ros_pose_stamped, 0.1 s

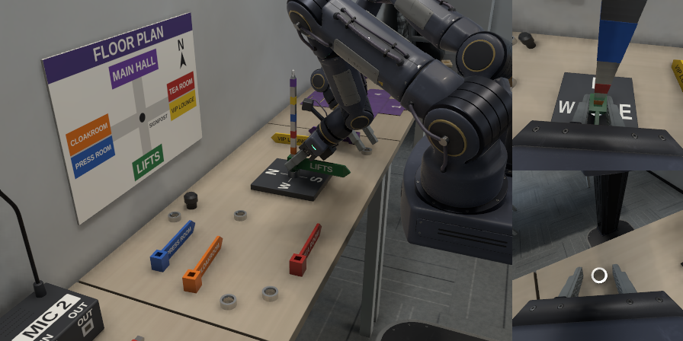R 346 -296 781, -66 25 -71, 35 94 0, 52. L 475 -52 807, 71 1 -70, 1 -100 0, 26. Base. Camera 17 1063 1381, 41 -80 -44, -90 -43 -4
right_pose: {position: {x: 0.3461, y: -0.2956, z: 0.7808}, orientation: {x: -0.162, y: -0.910, z: -0.068, w: 0.376}}
right_gripper: {position: 0.0523}
left_pose: {position: {x: 0.4751, y: -0.0518, z: 0.8069}, orientation: {x: -0.923, y: -0.004, z: -0.385, w: 0.003}}
left_gripper: {position: 0.0258}
base: {forward: 0.0000, left: 0.0000, turn_left: 0.000}

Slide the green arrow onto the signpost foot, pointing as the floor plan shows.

right_pose: {position: {x: 0.3458, y: -0.2956, z: 0.7680}, orientation: {x: -0.161, y: -0.910, z: -0.068, w: 0.376}}
right_gripper: {position: 0.0123}
left_pose: {position: {x: 0.4730, y: -0.0522, z: 0.8023}, orientation: {x: -0.925, y: -0.004, z: -0.380, w: 0.003}}
left_gripper: {position: 0.0518}
base: {forward: 0.0000, left: -0.0001, turn_left: 0.000}
